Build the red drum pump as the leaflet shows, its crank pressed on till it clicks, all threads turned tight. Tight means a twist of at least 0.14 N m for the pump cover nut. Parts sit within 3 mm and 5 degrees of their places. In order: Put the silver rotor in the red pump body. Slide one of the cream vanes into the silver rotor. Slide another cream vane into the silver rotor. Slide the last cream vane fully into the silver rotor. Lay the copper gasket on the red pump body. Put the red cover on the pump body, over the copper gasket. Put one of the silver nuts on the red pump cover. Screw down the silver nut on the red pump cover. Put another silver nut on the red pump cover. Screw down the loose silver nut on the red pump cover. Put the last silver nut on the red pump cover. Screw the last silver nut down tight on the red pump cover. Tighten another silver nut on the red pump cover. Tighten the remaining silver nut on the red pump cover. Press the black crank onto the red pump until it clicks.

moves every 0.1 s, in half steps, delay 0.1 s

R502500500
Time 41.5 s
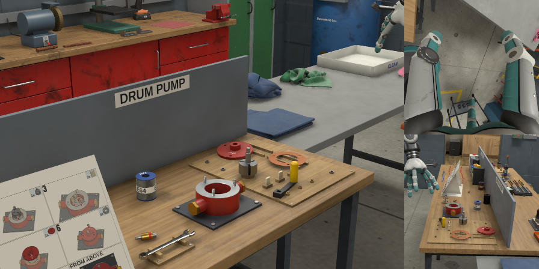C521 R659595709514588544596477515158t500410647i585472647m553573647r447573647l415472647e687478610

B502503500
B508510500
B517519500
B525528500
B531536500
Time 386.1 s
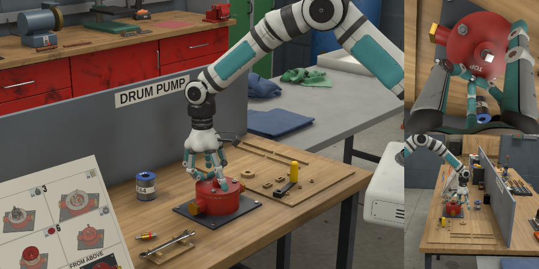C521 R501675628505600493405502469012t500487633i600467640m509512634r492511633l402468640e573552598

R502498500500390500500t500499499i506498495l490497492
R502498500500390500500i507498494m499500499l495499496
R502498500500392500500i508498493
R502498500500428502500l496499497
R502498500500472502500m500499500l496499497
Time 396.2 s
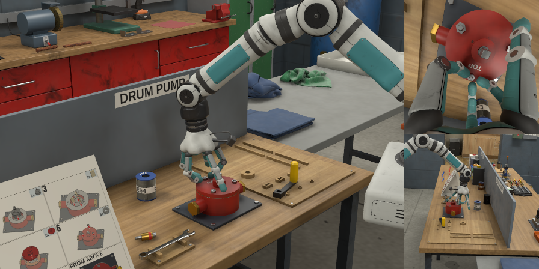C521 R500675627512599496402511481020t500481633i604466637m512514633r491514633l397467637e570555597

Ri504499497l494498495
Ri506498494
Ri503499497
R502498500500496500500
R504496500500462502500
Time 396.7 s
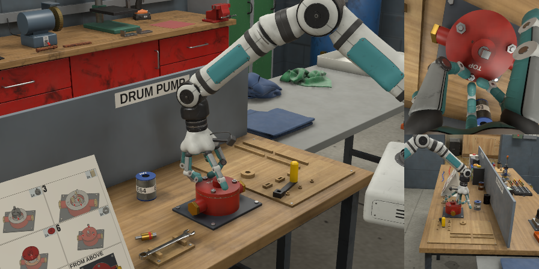C521 R501675627512599496402511481018t500483633i611464630m510514633r490514633l387463629e570555597

R506496500500418502500i501500499
R508494500500398500500
R506496500500394500500
R504498500500394500500
R502498500500396500500
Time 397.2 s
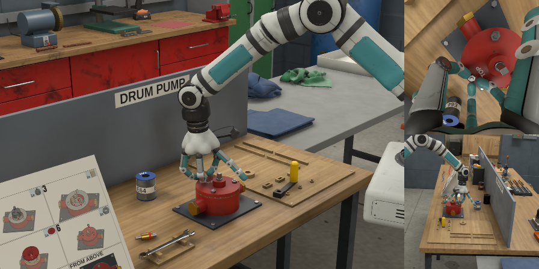C521 R501675628511599504439510421018t500483633i613464629m510514633r490514633l387464629e571552594

R504498500500430500500
R504498502500474500500
R506500504500494500500
hold
R508500502
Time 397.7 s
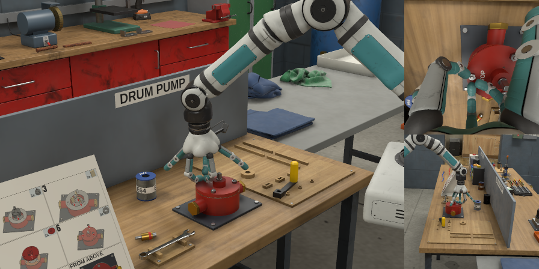C521 R501674627508599509487510401018t500483633i613464629m507516632r490514633l387464629e572550593

Rt500501500m504497501r501499500
R508502502500502500500t500505500m501494501r503496500
R508504502
Rt500505500m500494500r503495500
Rt500505500r504495499
Rt500501500m503498500r504495499
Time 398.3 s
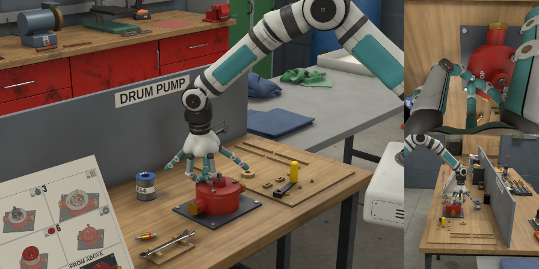C521 R501674627508599509486510402010t500488633i613464629m505512633r492510634l387464629e572550593

Rt500503497m501496498r503498497
Rt500513488i496501504m495488490r509490489l502500502
Rt500521479i494502505m490482482r513484480l505501504
Rt500525473m488479477r516480475l507502506
R506502502i494502505l506502505
R506502500500502500500i494502505l506502505
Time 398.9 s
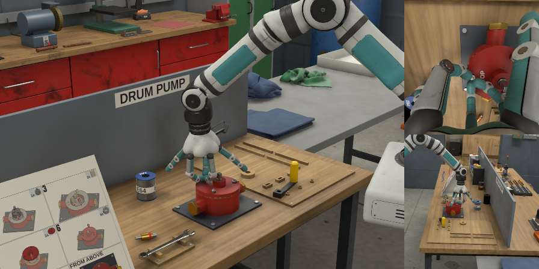C521 R501674627508599509486510401008t500488634i608465633m505512633r492509634l392465633e572551593

R506502498500504500500i494502505l506502505
R506502498502506502500i494502504m487478477l506502504
R506502498500506502500i493502504l505502504
R506502498500516500500i493502504r516480476l503501502
R506502498500530500500i493502504l503501502
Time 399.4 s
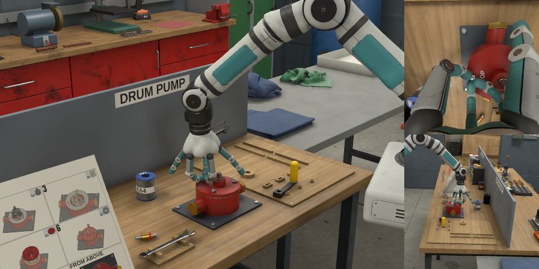C521 R501674627507599510484511402008t500488634i599468640m505512633r492509634l400467640e573550593

R506502498500536500500i493502504r515480476l501500500
R506504498498538498500
R506504498498538498500
R506504498498538500500t500525472i497501501m484480476r512480477l495499497
R506504496500538500500
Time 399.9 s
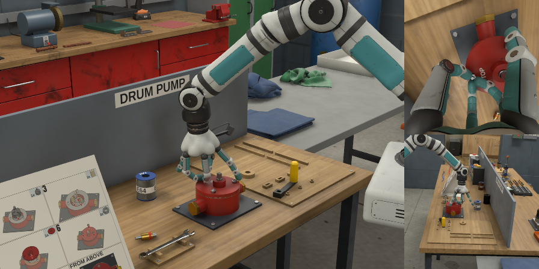C521 R501674628510599507456511411008t500488634i591470644m508510634r495509633l406469643e571552593

R506504496500538500500
R506504496498540500500t500525471m482482476r510479478
R506504496498540500500
R506504496500538500500
R504504496500538500500t501526471m480483476r509478478
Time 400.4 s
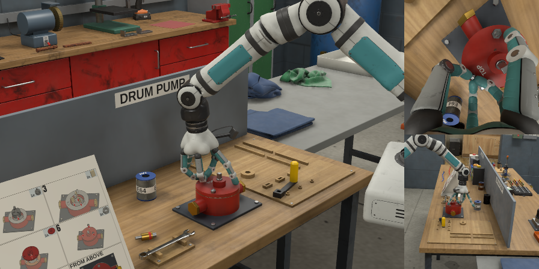C521 R501674628512599503429511430008t500488634i589471645m510509634r497510633l401468640e571553595

R504504496498540500500
R504504496498540500500t501526471m478484475r508478478
R504504498500538500500
R504504498500538500500t501525471r508477478
R504504498498540500500t501525471m478484475
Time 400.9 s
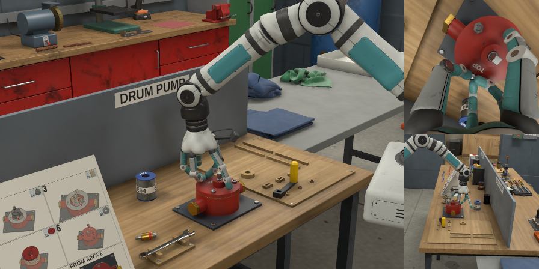C521 R501674628512599500410510457008t500488634i589471645m510509634r496510633l401468640e571554596

R502504498498538500500t501525470m478485475r507477478
R502504498500526500500t502526470
R502504498500514500500t502526470m478485475r507477479
Rt502526470
Rt502526470m477485475
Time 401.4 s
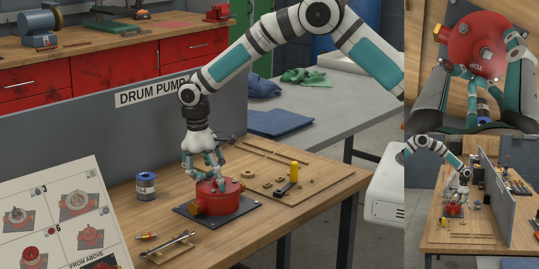C521 R501674628511599497403510480008t500488635i589471645m509509634r495510633l401468640e571554597

Rt502523475m480486478r508481482
Rt501511491m492493493r503491494
Rt500499500m501499500r501500500
Rm501500500r500501500
Rt500499500m501501500r500502500
Rt500499500m501502500r499502500
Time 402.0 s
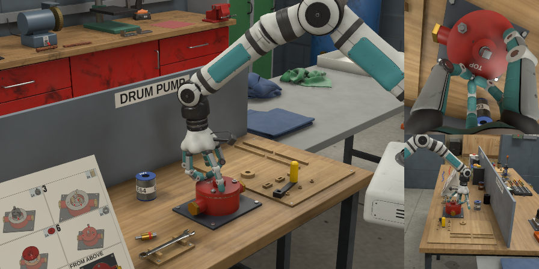C521 R501675628511599496402510481008t500487634i589471645m509509634r495509633l401468640e571554597

Rt500497500m502503500r498503500
Rt500494500i506498497m503505500r496505500l497499498
Rt500494499i511497495m501503499l494498495
R502498500500500500500t500498499i513496493r497502500l495498496
Rt500501499i515495489m499500499r499500499l491497492
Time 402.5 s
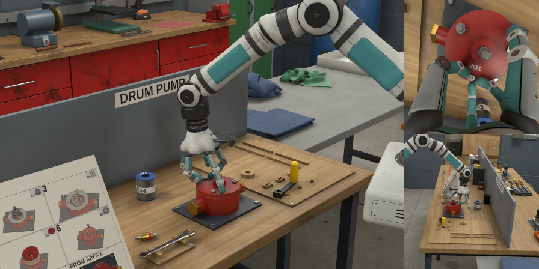C521 R501675627511599496402510481020t500481634i597469642m511514633r491514633l398467639e570554597

Ri513496490l491497492
Ri510497492l492497493
Ri506498495m499500500l495498495
Rl496499497
Rt500499500m500501500r499501500
R504490502500500502500l496499496
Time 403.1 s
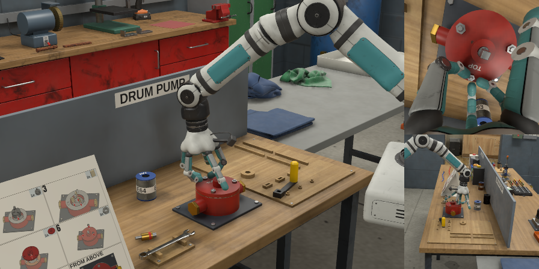C521 R501675627511599496402511481018t500483633i612464630m510514633r491514632l394465635e570554597

R506482502498500504500l496499497
R506476502498500508500l496499496
R506476502498502510500
R506480502498502508500l497499497
R506486502498500506500l498499498
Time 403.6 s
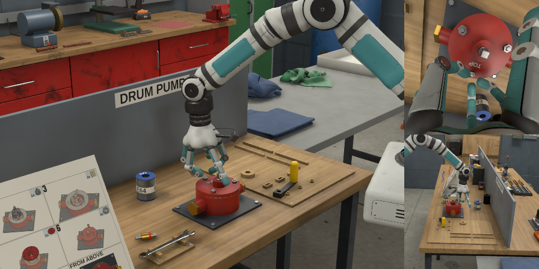C521 R501671628506600495402505482020t500482633i612464630m511515633r490515632l389464631e574550596

hold
hold
hold
hold
R528476494498534498500t500501500m499499500r500499500
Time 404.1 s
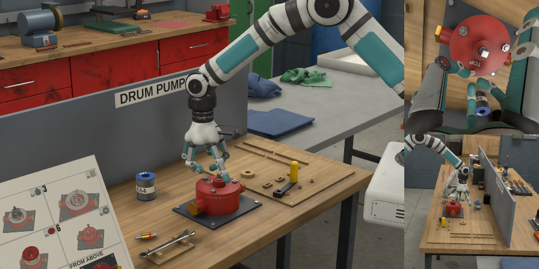C521 R501669628504600494402503482020t500482633i612464630m511515633r490515632l388464629e576549596

R554456487498570496500
R568464485498584494500
R568492483496586492500
R558514487498578492500
R548526489498564494500
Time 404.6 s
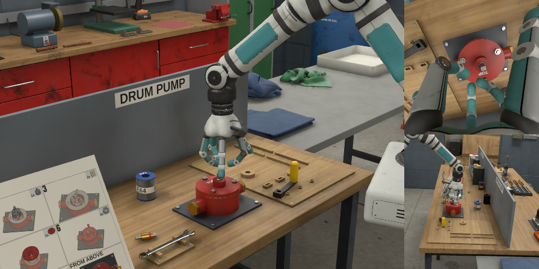C521 R516664624503599490412507546018t500483633i612464630m510514633r490514632l388464629e586540594

R532526491498544496500
R520520496500524496500
R510510500500510498500
hold
hold
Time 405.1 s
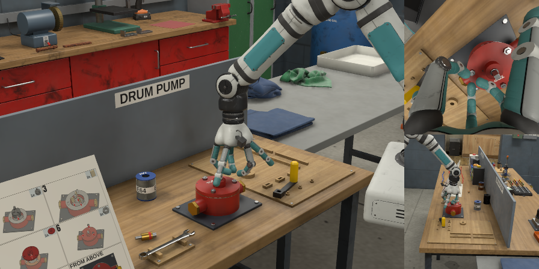C521 R522669622503599488429510570018t500483633i612464630m510514633r490514632l388464629e587539594

R502498500
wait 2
R502510500
R502520500
R502520500
R502514500
R502508500
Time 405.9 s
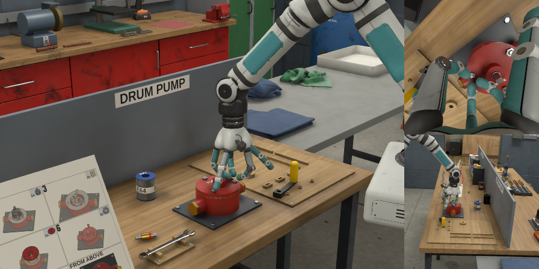C521 R522673622503599488429510570018t500483633i612464630m509514633r490514632l388464629e586541595

R504506500m501500500
Rm502500500
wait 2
Rm502499500
Rt500502500m500498500r501499500
R500500500t500505500m498496500r503496500
R500502500t500505500m498496500
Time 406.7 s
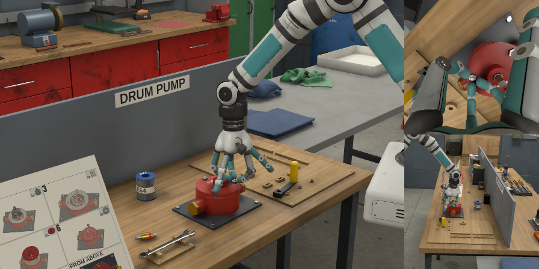C521 R522674622503599488429510570018t500483633i612464630m509514632r490514632l388464629e585541595

Rt500505500m498496500r503496500
Rt500505500m498495500r503496500
Rt500501500m498495500r503496500
Rt500502499m500498499r501499499
Rt500505496i499500501m498497496r503497496l501500501
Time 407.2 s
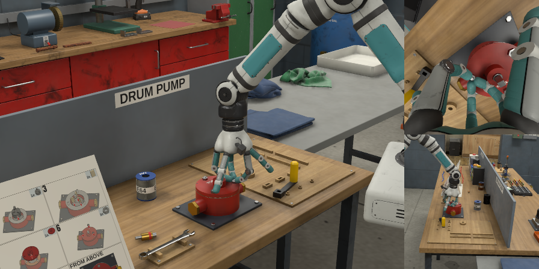C521 R522674622503599488429510570008t500488634i612464630m507511634r493510634l388464629e585541595

Rl503501503
Ri498501502l504501503
R500500500t500505496m498496497l504501503
R500500502500502500500
R498500502500504500500t500506495i498500502r504496496l502501502
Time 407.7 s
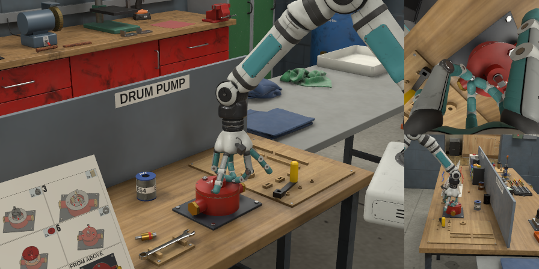C521 R522675622503599488429511570009t500488633i611464631m507511633r493510633l392465633e585542595

R498500504500504500500m497495496r504495496l502501502
R498500504500506500500
R498500504500518500500t500508494r504495495l502501502
R500500504500530502500i499501501m496495495
R500500504500534502500
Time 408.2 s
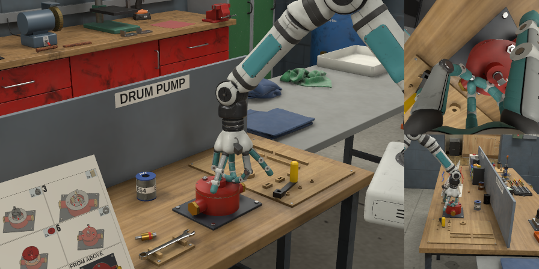C521 R522675622503599487438511577008t500488633i609464633m508510633r493509633l394466635e584542596

R500500504500534500500t500510493i499501501m494495495r504494495l502500501
R500500504502536500500
R500500504502536502500t500511492i498500501m493494494r504493494l501500501
R500500504500536502500m493493493l501501501
R500500504500536500500t500512491i497501502r504492494l502501501
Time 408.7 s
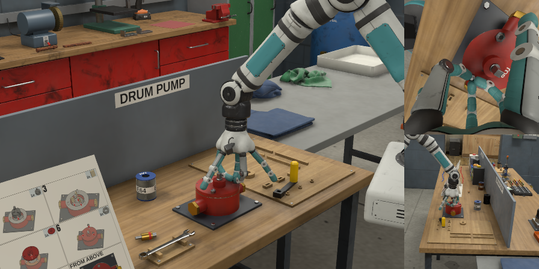C521 R522675622498599488466511593008t500488633i607465634m508510633r494510632l395466636e586541595

R500500504500536500500t500513490i496502503m492493492r504492493l500500499
R500500504500536500500t500513489i496502503r504491493l501500501
R500500504502536500500t500514489i496501503m490493491l501500501
R500500506502536502500
R500500506500536502500t500515488m489492491r504491493
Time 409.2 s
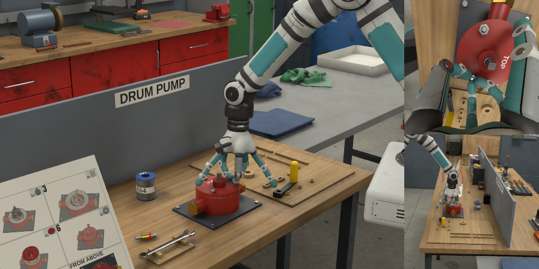C521 R522675622495599489498511599008t500487634i602467638m509509633r494509632l398467638e587540595

R502500506500536500500
R502500506500536500500t500516486i498501501m489491489r505490492l501501501
R500500506500532500500
R500500506502520500500t500517485m488491489l502501501
hold
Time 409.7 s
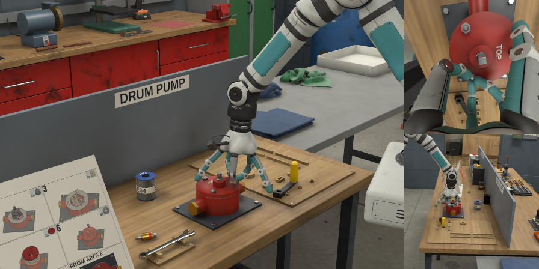C521 R522675622492599491528511595008t500487634i599468639m508509633r494509632l399468639e589539594

Rt501518484i499500501m488490488r505489491
R500500506500502502500t501518483r505488491l502500501
Rt501519482i498500501m487490487r505488490
hold
Rt500515487m490491490r504490493
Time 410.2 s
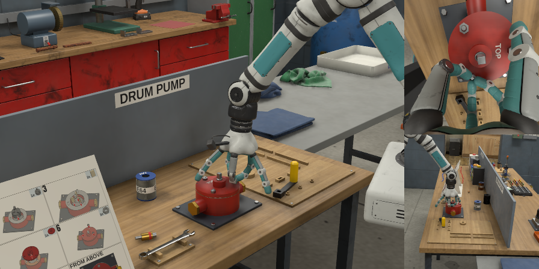C521 R522675622491599491530511595008t500487634i597468641m508509633r494509632l402468640e589538594

Rt500506496i501500500m496497497r502496498l499500500
Rt500499500m501500500r500501500
Rm501501500
Rt500499500r499502500
Rt500499500m501502500
Rt500497500m502503500r498503500
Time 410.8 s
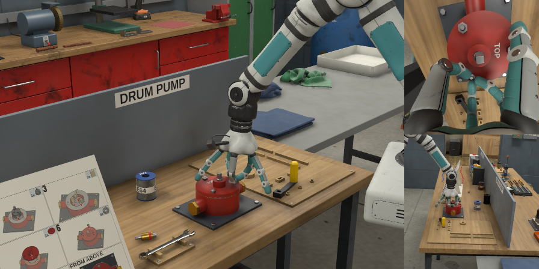C521 R522675622491599491530511595011t500485634i598468641m509510633r494510632l401468640e589538594

Rt500496500m502503500r498503500
R502500502t500496500r498503500
Ri501500499l500500499
Rt500500499i507498495m500501500r499501500l494498495
Rt500502499i510497492m499501500l490497493
